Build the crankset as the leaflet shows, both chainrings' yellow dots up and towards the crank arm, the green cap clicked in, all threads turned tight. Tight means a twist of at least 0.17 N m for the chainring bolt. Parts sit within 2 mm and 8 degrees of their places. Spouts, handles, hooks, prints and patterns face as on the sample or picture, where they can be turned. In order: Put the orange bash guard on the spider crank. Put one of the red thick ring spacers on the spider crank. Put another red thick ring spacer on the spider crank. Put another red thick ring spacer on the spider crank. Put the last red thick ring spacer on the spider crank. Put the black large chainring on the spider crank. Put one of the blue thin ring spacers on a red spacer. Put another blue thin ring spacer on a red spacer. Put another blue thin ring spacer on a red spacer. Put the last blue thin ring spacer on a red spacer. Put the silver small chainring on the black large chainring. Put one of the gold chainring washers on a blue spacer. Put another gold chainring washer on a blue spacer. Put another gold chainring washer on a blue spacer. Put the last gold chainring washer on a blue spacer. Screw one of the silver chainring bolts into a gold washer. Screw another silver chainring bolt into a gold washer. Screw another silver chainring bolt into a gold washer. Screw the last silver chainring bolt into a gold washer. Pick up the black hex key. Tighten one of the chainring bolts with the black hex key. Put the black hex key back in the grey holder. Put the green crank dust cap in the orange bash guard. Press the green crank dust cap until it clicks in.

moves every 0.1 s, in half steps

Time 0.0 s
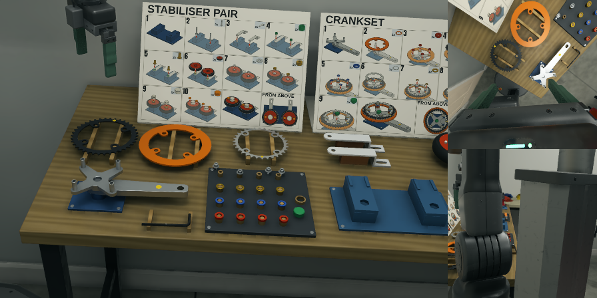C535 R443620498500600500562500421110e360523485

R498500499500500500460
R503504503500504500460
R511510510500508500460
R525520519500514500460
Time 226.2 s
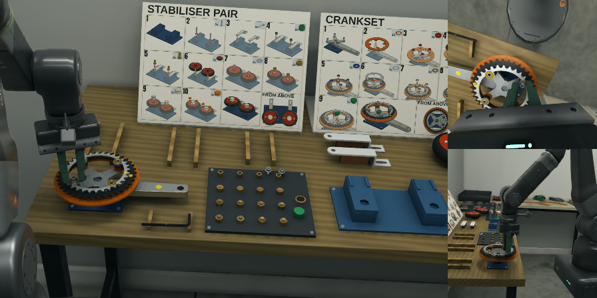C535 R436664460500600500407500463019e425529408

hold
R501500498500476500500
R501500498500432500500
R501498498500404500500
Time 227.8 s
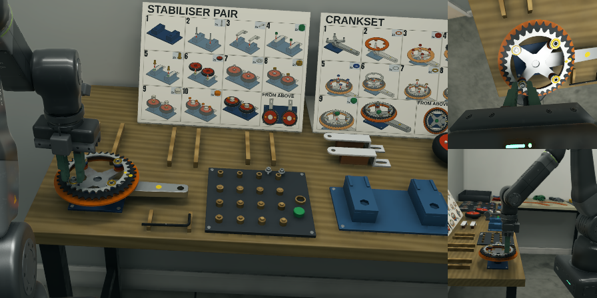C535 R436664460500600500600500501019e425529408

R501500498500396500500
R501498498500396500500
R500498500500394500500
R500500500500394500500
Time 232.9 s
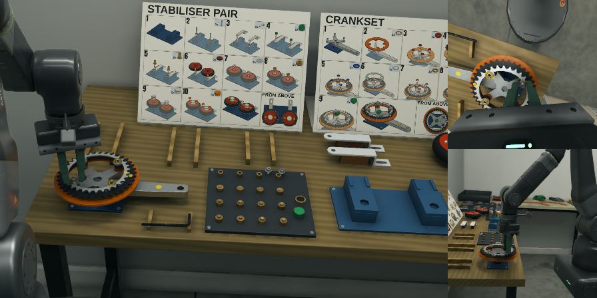C535 R436664460500600500407500464019e426529407

R531474508500488500500
R558478517500480500500
R582486527500472500500
R595496532500466500500
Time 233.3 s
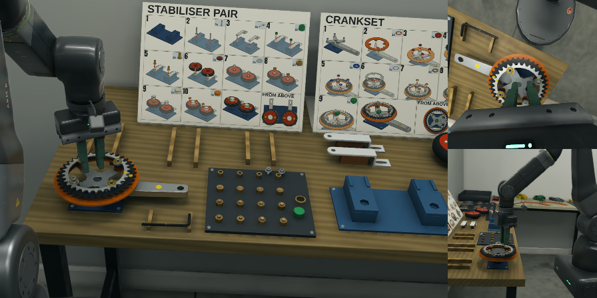C535 R448659464499600500413500450019e430529407

R601500532501464498500
R601500532501464498500
R599500531501464498500
R601500532501462498500
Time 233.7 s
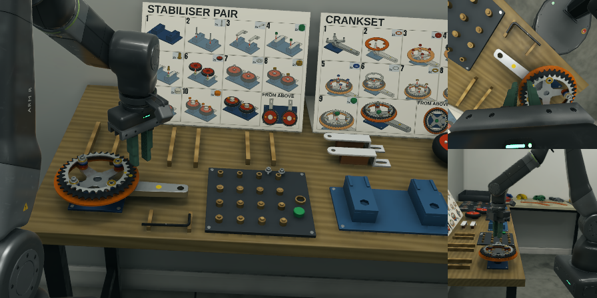C535 R467659470499600500428500431019e440533415

R601498532501462498500
R599498533500464500500
R597498530500464500500
R599500531501464498500
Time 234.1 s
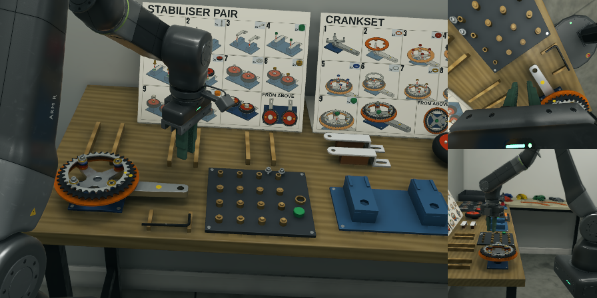C535 R493659478499600500453499412019e452538423

R599500531501464498500
R599500531501464498500
R599504531501464498500
R596510530501464498500
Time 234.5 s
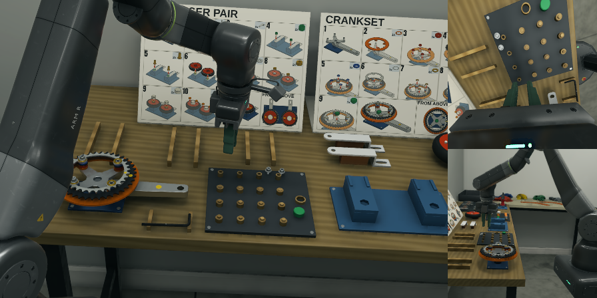C535 R515660486500600500479500402019e464547430

R587518529501468498500
R578526526500472500500
R561538518500476500500
R544548513503484499500
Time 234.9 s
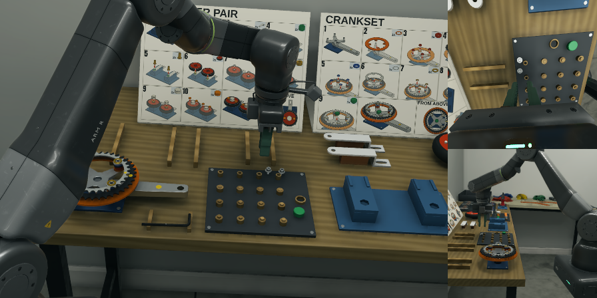C535 R533666491499600499501499400019e476559437

R521542507503492499500
R506528500501496498500
R499514497
hold
